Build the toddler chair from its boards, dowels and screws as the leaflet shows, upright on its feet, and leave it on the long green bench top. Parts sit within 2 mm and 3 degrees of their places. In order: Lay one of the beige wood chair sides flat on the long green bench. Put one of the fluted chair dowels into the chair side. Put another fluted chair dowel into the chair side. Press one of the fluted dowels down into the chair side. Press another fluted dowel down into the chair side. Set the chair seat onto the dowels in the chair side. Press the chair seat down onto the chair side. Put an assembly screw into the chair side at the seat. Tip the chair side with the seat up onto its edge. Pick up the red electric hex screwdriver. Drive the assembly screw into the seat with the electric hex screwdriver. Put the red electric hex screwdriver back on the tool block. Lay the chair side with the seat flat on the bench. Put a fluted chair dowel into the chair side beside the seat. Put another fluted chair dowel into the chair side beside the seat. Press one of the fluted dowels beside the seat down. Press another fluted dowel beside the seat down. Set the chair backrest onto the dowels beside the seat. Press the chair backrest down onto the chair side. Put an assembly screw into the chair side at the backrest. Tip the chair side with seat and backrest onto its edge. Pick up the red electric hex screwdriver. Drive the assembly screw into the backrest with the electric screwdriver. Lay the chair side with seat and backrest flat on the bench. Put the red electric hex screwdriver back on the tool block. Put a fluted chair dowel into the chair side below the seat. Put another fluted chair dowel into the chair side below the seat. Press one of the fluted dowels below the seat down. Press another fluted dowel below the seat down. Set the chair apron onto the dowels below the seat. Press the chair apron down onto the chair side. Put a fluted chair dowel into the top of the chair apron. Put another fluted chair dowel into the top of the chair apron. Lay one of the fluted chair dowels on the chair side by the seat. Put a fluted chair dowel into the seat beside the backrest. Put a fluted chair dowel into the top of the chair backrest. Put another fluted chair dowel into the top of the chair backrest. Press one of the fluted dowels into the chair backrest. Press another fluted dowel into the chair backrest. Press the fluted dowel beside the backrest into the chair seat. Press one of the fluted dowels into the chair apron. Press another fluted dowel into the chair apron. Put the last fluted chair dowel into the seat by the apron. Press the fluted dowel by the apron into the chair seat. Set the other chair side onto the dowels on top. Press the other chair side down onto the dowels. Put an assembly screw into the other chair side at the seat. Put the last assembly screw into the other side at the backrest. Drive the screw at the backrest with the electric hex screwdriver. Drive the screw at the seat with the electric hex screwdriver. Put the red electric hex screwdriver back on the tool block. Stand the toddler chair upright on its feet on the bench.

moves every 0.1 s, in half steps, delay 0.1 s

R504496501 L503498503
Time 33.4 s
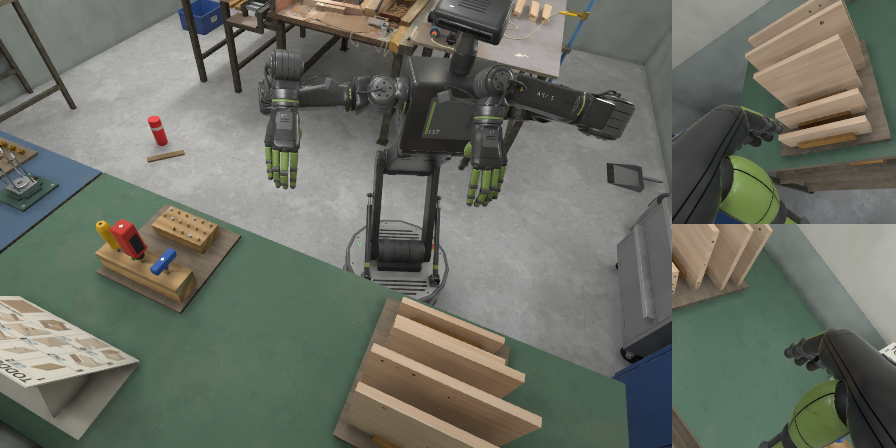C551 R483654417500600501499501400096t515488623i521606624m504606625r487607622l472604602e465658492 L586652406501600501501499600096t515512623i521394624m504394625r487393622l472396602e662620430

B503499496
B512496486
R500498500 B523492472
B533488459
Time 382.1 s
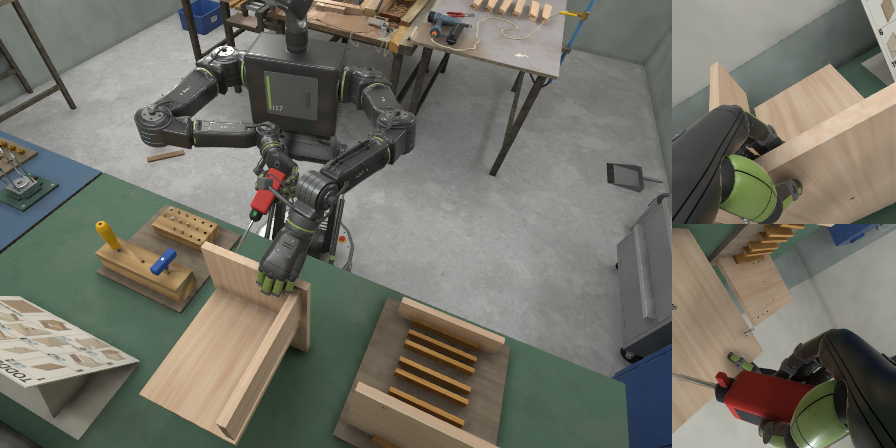C551 R468669407470477408587532463037t516518624i521570625m504570625r488569622l472567610e389660457 L475676351481598501540507591011t516466623i520441625m505440625r488440621l473440609e544637430

R603536496473488524500t496519496m501495498r500498499l500499499e593522473
R601538495476490523500e590526480
R597536494476490523500
R598536492476490523500e575552500
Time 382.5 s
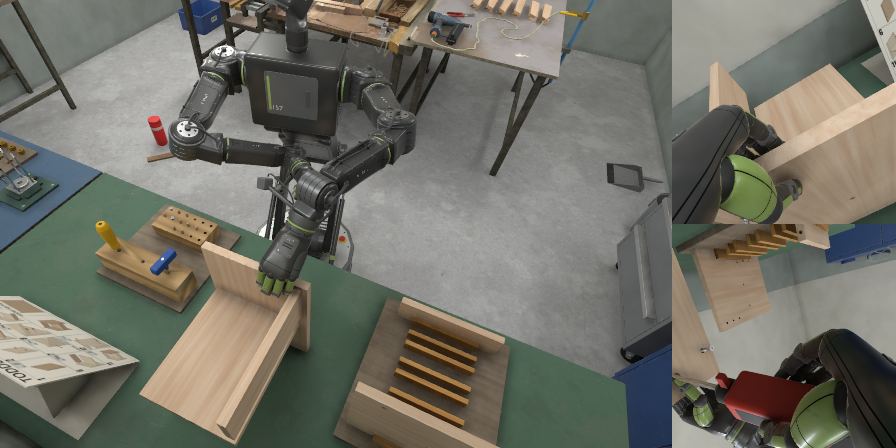C551 R493678406484452413583541462037t515518624i521570625m504570625r488569621l472568609e410665451 L475676351480598501540507591011t516466623i520440625m505440625r488440621l473440609e544637430

R594536486477490521500e562572512
R584534478479490520500e553576519
R555524466483492515500e529564520
R510510448492496510500e495546517
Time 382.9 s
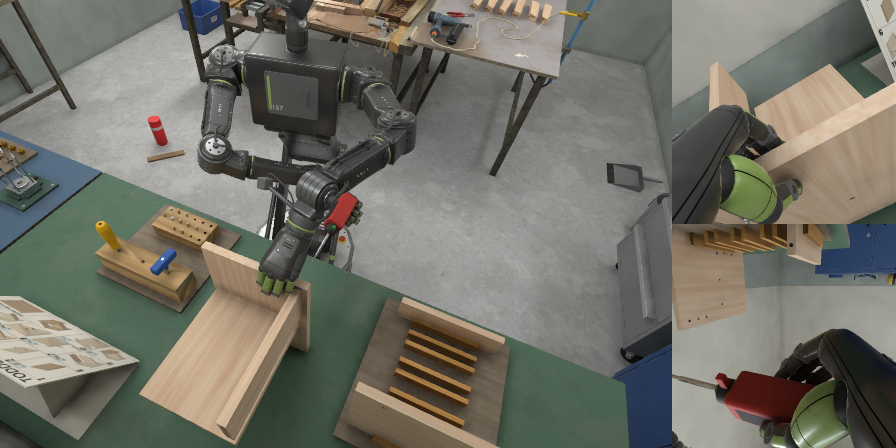C551 R513685403498437422579546460037t515518624i521570625m504570625r488569621l472568609e425678452 L475676351480598501540507591011t516466623i520440625m505440625r488440621l473440609e544637430

R483500450e480526511
R483498472
hold
hold
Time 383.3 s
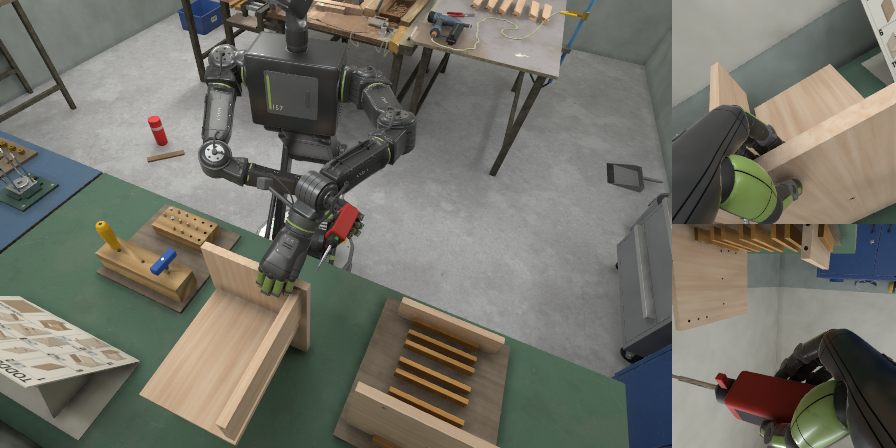C551 R512686395500436424578548460037t515518624i521570625m504570625r488569621l472568609e424685455 L475676351480598501540507591011t516466623i520440625m505440625r488440621l473440609e544637430

hold
hold
hold
R494498498
R494498498
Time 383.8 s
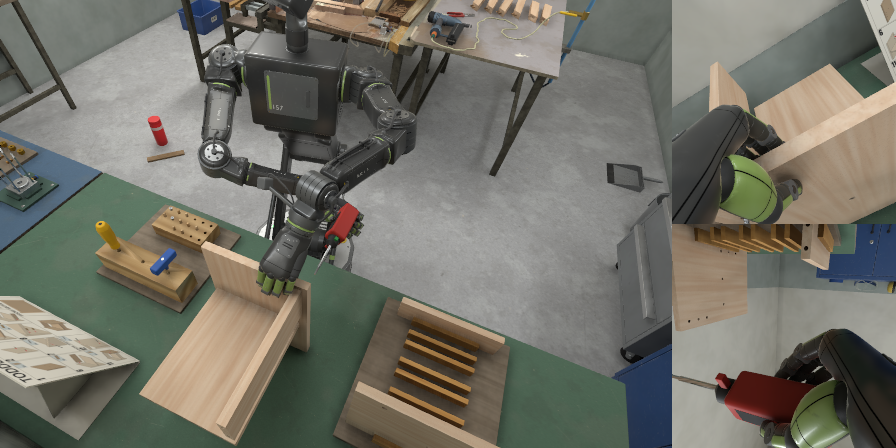C551 R512686395500436423578548460037t515518624i521570625m504570625r488569621l472568609e424685455 L475676351480598501540507591011t516466623i520440625m505440625r488440621l473440609e544637430

hold
hold
R496498494
R492500488e491512505
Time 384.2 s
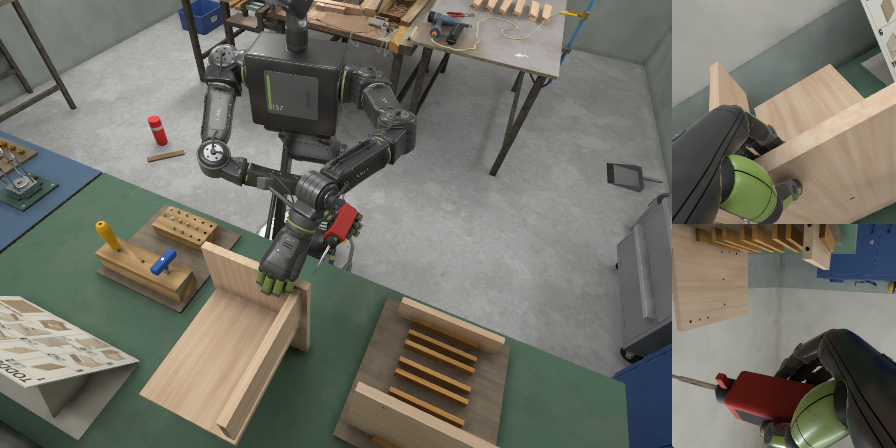C551 R511686395500436423579548461037t515518624i521570625m504570625r488569621l472568609e423685455 L475676351480598501540507591011t516466623i520440625m505440625r488440621l473440609e544637430

R491500486e493518508
R492502488e493516508
R493498486t498518497m500495499r500498500l500499500e493512506
R492500488e493512506
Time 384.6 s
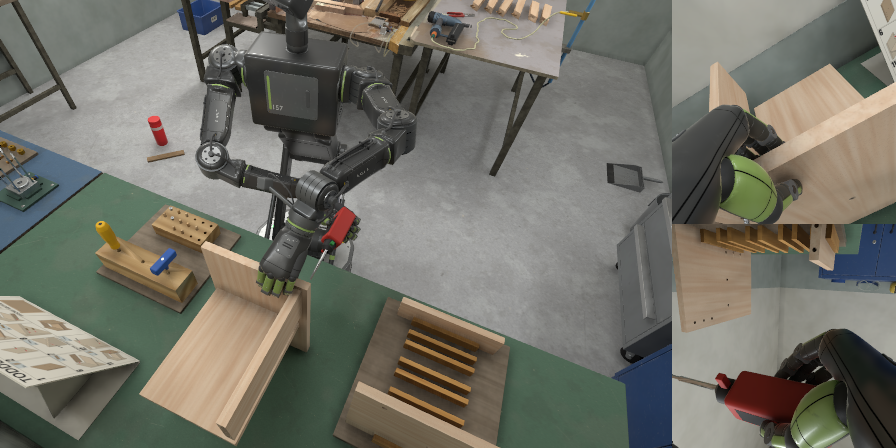C551 R510686392500436423579548460037t515518624i521570625m504570625r488569621l472568609e422688456 L475676351480598501540507591011t516466623i520440625m505440625r488440621l473440609e544637430

hold
R499498497
hold
R500498500
